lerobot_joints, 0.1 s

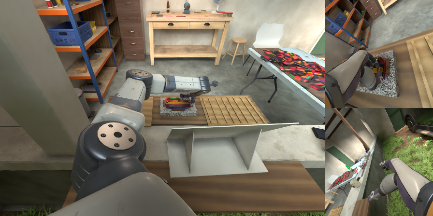R joints -8 33 24 139 -141 57 -93, 495 -314 282, 69 66 -30, 69 -72 -1, 96, tips 15 -12 123, 21 106 124, 4 106 125, -13 107 122, -28 104 102. L joints 64 64 -79 69 45 -79 102, 552 617 48, 1 1 -100, -5 -100 -1, 2, tips 17 -34 106, 19 -57 107, 7 -45 62, -10 -43 56, -22 -42 50. Torso joints 637. Base. Head 62 41. Camera 88 73 619, 35 67 -66, 89 -46 0
{"right_j1.pos": -8.5, "right_j2.pos": 32.9, "right_j3.pos": 24.0, "right_j4.pos": 138.8, "right_j5.pos": -141.4, "right_j6.pos": 57.5, "right_j7.pos": -92.5, "right_grip.pos": 100, "right_thumb_x.pos": 14.9, "right_thumb_y.pos": -12.1, "right_thumb_z.pos": 123.1, "right_index_x.pos": 21.1, "right_index_y.pos": 105.6, "right_index_z.pos": 124.2, "right_middle_x.pos": 3.9, "right_middle_y.pos": 106.3, "right_middle_z.pos": 125.3, "right_ring_x.pos": -12.5, "right_ring_y.pos": 106.7, "right_ring_z.pos": 121.6, "right_little_x.pos": -28.1, "right_little_y.pos": 104.4, "right_little_z.pos": 102.2, "left_j1.pos": 63.8, "left_j2.pos": 63.7, "left_j3.pos": -78.9, "left_j4.pos": 69.4, "left_j5.pos": 45.0, "left_j6.pos": -79.0, "left_j7.pos": 101.9, "left_grip.pos": 2, "left_thumb_x.pos": 17.2, "left_thumb_y.pos": -34.3, "left_thumb_z.pos": 105.8, "left_index_x.pos": 18.8, "left_index_y.pos": -56.9, "left_index_z.pos": 106.8, "left_middle_x.pos": 6.6, "left_middle_y.pos": -45.5, "left_middle_z.pos": 62.2, "left_ring_x.pos": -10.3, "left_ring_y.pos": -43.3, "left_ring_z.pos": 55.9, "left_little_x.pos": -22.3, "left_little_y.pos": -42.5, "left_little_z.pos": 50.3, "t1.pos": 637.3, "forward.pos": 0.0, "left.pos": 0.0, "turn_left.pos": 0.0, "pan.pos": 62.5, "tilt.pos": 41.4}

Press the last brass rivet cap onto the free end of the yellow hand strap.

{"right_j1.pos": -8.4, "right_j2.pos": 33.0, "right_j3.pos": 24.0, "right_j4.pos": 138.8, "right_j5.pos": -141.4, "right_j6.pos": 57.6, "right_j7.pos": -92.4, "right_grip.pos": 100, "right_thumb_x.pos": 14.9, "right_thumb_y.pos": -12.0, "right_thumb_z.pos": 123.1, "right_index_x.pos": 21.1, "right_index_y.pos": 105.6, "right_index_z.pos": 124.3, "right_middle_x.pos": 3.9, "right_middle_y.pos": 106.3, "right_middle_z.pos": 125.3, "right_ring_x.pos": -12.6, "right_ring_y.pos": 106.7, "right_ring_z.pos": 121.6, "right_little_x.pos": -28.2, "right_little_y.pos": 104.3, "right_little_z.pos": 102.2, "left_j1.pos": 63.9, "left_j2.pos": 63.8, "left_j3.pos": -79.0, "left_j4.pos": 69.8, "left_j5.pos": 44.9, "left_j6.pos": -79.6, "left_j7.pos": 101.8, "left_grip.pos": 0, "left_thumb_x.pos": 17.2, "left_thumb_y.pos": -33.3, "left_thumb_z.pos": 105.8, "left_index_x.pos": 18.8, "left_index_y.pos": -57.9, "left_index_z.pos": 106.8, "left_middle_x.pos": 6.6, "left_middle_y.pos": -45.5, "left_middle_z.pos": 62.1, "left_ring_x.pos": -10.4, "left_ring_y.pos": -43.3, "left_ring_z.pos": 56.0, "left_little_x.pos": -21.9, "left_little_y.pos": -42.5, "left_little_z.pos": 50.2, "t1.pos": 637.1, "forward.pos": 0.2, "left.pos": -0.1, "turn_left.pos": 0.0, "pan.pos": 62.5, "tilt.pos": 41.4}
